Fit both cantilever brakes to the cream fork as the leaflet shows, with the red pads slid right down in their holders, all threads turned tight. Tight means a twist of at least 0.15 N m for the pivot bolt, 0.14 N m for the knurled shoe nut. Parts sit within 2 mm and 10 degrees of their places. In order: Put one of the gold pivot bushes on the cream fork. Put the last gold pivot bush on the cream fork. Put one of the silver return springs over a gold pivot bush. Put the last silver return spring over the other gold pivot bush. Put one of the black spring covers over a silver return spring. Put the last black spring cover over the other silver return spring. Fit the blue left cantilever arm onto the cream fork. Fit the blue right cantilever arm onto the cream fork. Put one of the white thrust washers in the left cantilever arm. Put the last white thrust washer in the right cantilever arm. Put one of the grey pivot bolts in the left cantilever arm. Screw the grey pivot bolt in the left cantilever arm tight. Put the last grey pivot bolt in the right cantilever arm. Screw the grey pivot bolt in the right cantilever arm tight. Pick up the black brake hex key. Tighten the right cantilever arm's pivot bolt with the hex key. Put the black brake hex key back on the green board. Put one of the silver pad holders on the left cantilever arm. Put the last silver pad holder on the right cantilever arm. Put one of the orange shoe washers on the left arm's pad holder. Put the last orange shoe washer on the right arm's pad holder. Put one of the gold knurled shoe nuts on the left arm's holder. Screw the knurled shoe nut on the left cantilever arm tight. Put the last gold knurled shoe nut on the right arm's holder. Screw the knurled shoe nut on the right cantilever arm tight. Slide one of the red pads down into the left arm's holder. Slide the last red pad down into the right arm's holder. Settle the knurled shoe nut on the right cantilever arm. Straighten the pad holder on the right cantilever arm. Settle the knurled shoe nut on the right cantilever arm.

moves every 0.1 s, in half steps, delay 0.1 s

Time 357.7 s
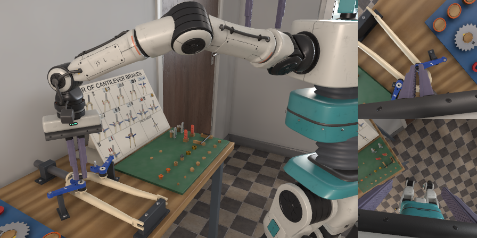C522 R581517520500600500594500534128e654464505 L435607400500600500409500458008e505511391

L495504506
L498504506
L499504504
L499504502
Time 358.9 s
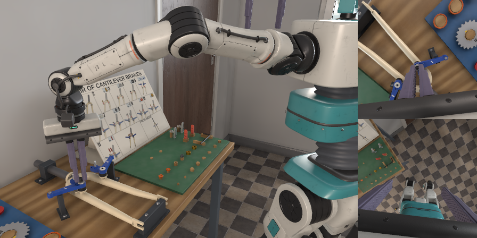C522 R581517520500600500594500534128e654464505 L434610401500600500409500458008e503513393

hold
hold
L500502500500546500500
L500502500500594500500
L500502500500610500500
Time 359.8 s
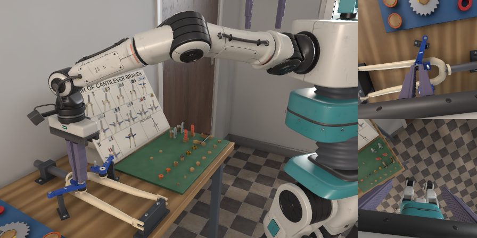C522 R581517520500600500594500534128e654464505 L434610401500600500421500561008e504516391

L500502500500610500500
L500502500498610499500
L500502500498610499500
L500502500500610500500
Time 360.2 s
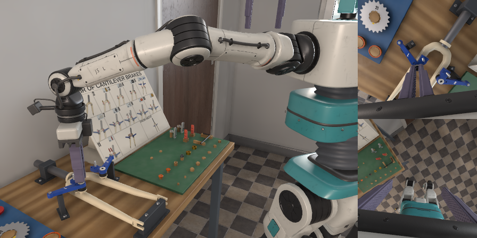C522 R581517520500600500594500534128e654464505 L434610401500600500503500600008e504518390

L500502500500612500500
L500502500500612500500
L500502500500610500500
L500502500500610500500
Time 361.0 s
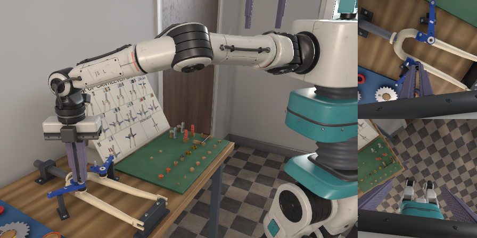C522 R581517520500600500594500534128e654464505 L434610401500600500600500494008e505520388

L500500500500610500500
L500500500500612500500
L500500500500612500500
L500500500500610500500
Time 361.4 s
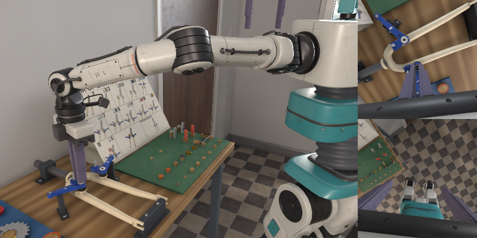C522 R581517520500600500594500534128e654464505 L434610401500600500561500421008e505522387

L500500500500602500500
L500500500500562500500
L500500500500522500500
hold
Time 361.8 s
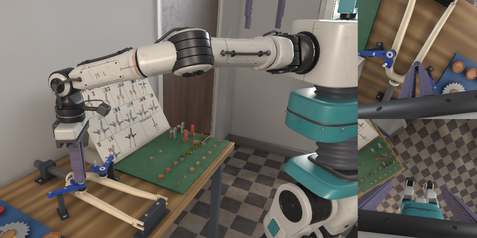C522 R581517520500600500594500534128e654464505 L434610401500600500507500400008e505523387

hold
L500500500500500500510
L500500500500500500509
hold
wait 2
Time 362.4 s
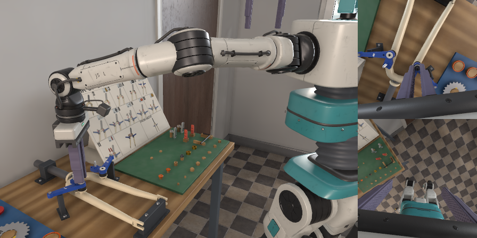C522 R581517520500600500594500534128e654464505 L434610401500600500506500400017e505523387

hold
L500500500500492500500
L500500500500450500500
L500500500500408500500
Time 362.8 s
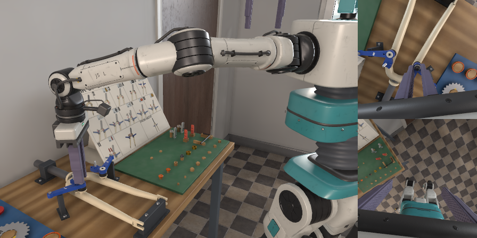C522 R581517520500600500594500534128e654464505 L434610401500600500523500403017e505522387

L500500500500390500500
L500500500500386500500
L500500500500386500500
L500500500500386500500
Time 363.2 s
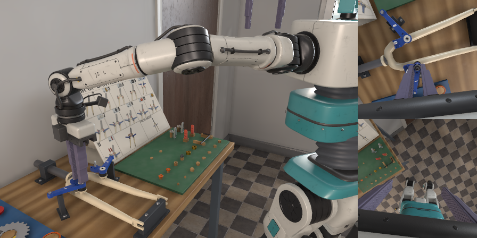C522 R581517520500600500594500534128e654464505 L434610401500600500583500444017e505521387

L500500500500384500500
L500500500500384500500
L500500500500386500500
L500500500500386500500
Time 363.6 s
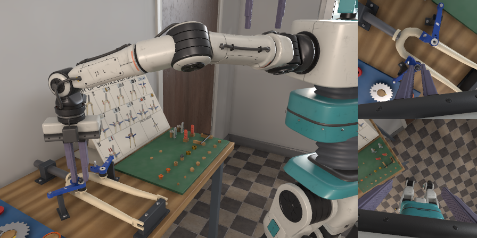C522 R581517520500600500594500534128e654464505 L434610401500600500596500528017e505520388

L500500500500386500500
L500500500500386500500
L500498500500386500500
L500498500500386500500
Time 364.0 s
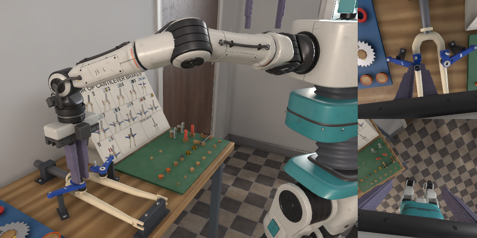C522 R581517520500600500594500534128e654464505 L434610401500600500540500592017e504518389

L500500500500384500500
L500500500500384500500
L500500500500386500500
L500500500500386500500
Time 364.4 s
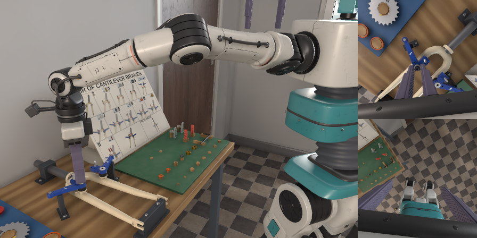C522 R581517520500600500594500534128e654464505 L434610401500600500454500589017e504517390

L500500500502386501500
L500500500502386501500
L500498500500386500500
L500500500500386500500
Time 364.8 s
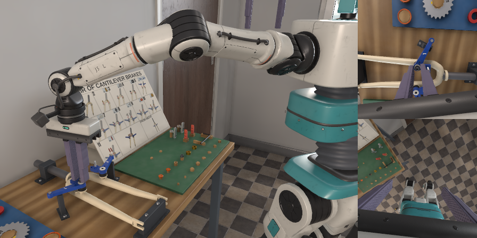C522 R581517520500600500594500534128e654464505 L434610401500600500402500522017e504515391

L500500500500386500500
L500500500500386500500
L500500500500386500500
L500500500500392500500
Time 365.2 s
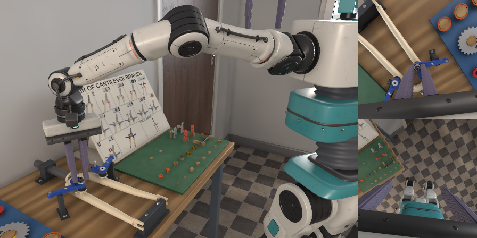C522 R581517520500600500594500534128e654464505 L434610401500600500421500439017e503513393

L500498500500434500500
L500500500500478500500
hold
hold
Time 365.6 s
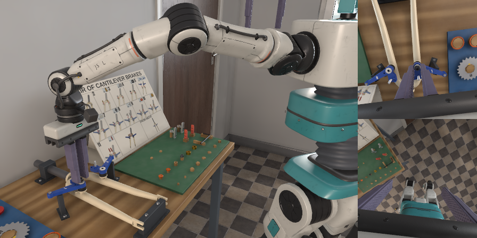C522 R581517520500600500594500534128e654464505 L434610401500600500452500412017e503512394

L500500500500500500483
hold
hold
hold
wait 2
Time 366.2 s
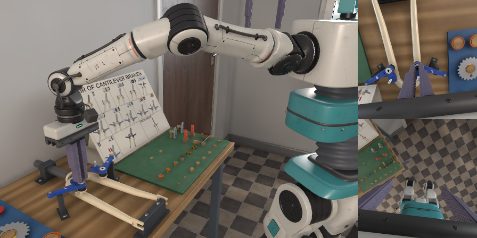C522 R581517520500600500594500534128e654464505 L434610401500600500452500412009e503512394

L500500500500508500500
L500500500500550500500
L500500500500592500500
L500500500500610500500
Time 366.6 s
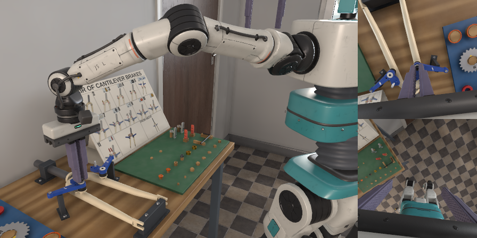C522 R581517520500600500594500534128e654464505 L434610401500600500430500428009e503512394

L500500500500614500500
L500498500500614500500
L501498498500614500500
L501498498500614500500
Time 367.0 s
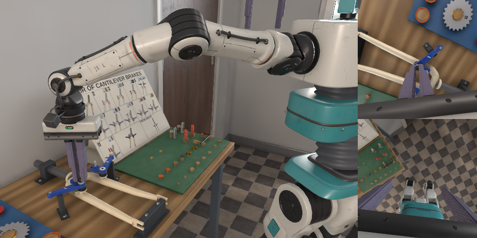C522 R581517520500600500594500534128e654464505 L434610401500600500400500507009e503514392

L501498498500614500500
L500498500500614500500
L500498500500614500500
L501498498500614500500
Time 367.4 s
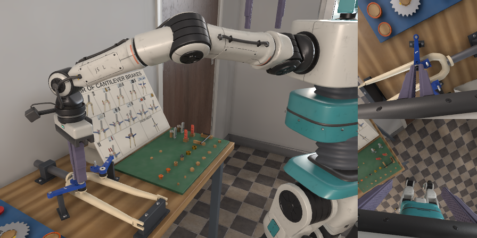C522 R581517520500600500594500534128e654464505 L434610401500600500441500581009e504516390

L501498498500614500500
L501498498500614500500
L501498498500614500500
L501498498498614499500
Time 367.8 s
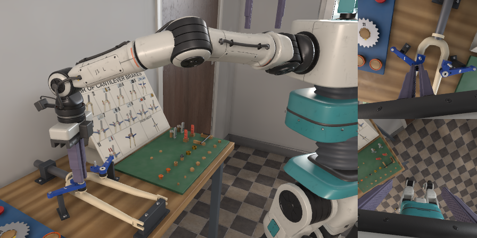C522 R581517520500600500594500534128e654464505 L434610401500600501535500594009e505518389

L501498498498614499500
L501498498500614500500
L501498498500614500500
L501498498499614502500
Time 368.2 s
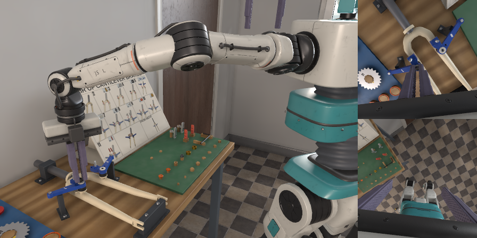C522 R581517520500600500594500534128e654464505 L434610401500600500590500543009e505520388

L501498498500614500500
L501498498500614500500
L501498498500614500500
L501498498500614500500
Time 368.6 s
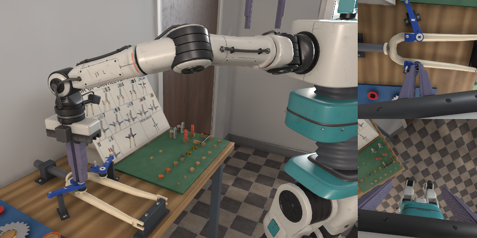C522 R581517520500600500594500534128e654464505 L434610401500600500586500449009e505521387

L501498498500614500500
L501498498500614500500
L501498498500606500500
L501498498500566500500
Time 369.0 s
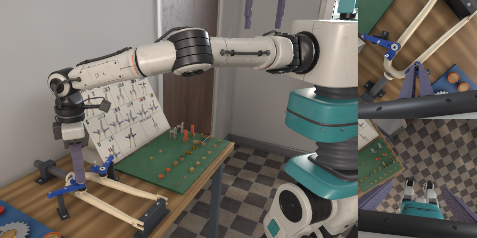C522 R581517520500600500594500534128e654464505 L434610401500600500518500402009e505523387

L501498498500524500500
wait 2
L501498498500498500510
L501498498500498500509
hold
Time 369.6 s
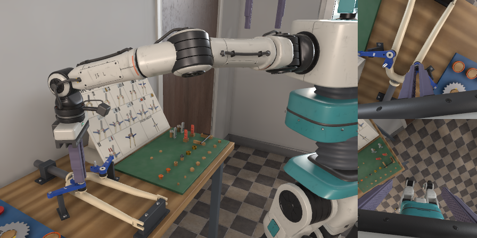C522 R581517520500600500594500534128e654464505 L434610401500600500507500400009e505523387

hold
L498500503500490500500
L498500503500450500500
L500500503500408500500
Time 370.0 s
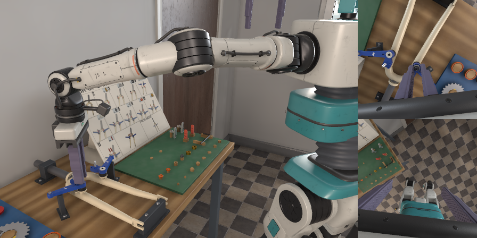C522 R581517520500600500594500534128e654464505 L434610401500600500511500401018e505523387

L500500500500390500500
L500500500500386500500
L500500500500386500500
L500500500500386500500
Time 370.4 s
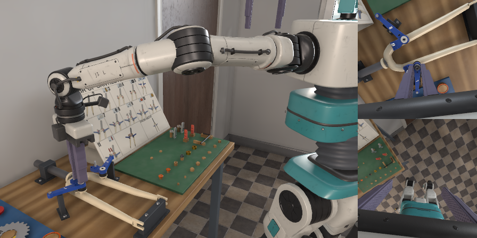C522 R581517520500600500594500534128e654464505 L434610401500600500584500446018e505521387

L500500500500386500500
L500500500500386500500
L500500500500386500500
L502500501500386500500
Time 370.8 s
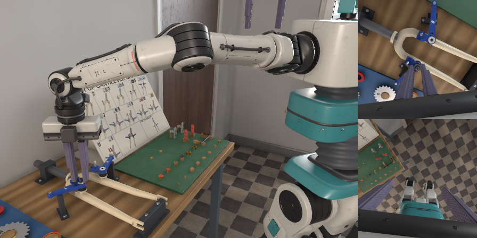C522 R581517520500600500594500534128e654464505 L434610401500600500596500529018e505519388

L500500500500386500500
L500500500500384500500
L499500502500384500500
L500500500501386498500
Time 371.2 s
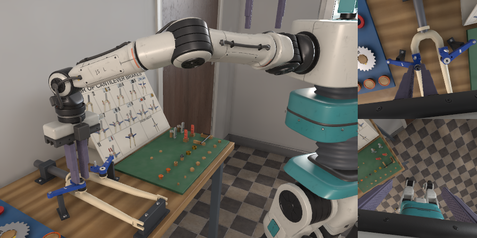C522 R581517520500600500594500534128e654464505 L434610401500600500538500593018e505518389

L500500500501386498500
L500500500500386500500
L500500500500386500500
L500500500500386500500
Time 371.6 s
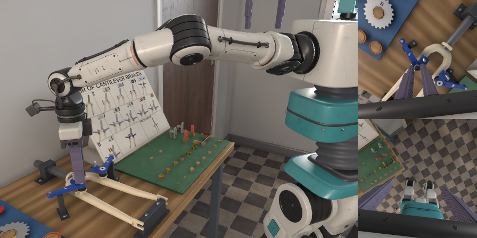C522 R581517520500600500594500534128e654464505 L434610401500600500453500588018e504516390

L500500500500386500500
L500500500500386500500
L500500500500386500500
L500500500500386500500
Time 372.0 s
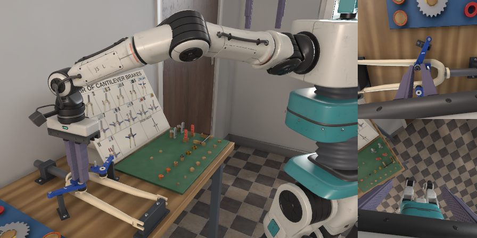C522 R581517520500600500594500534128e654464505 L434610401500600500405500531018e503515392

L500500500500386500500
L500500500500386500500
L500500500500386500500
L500500500500392500500
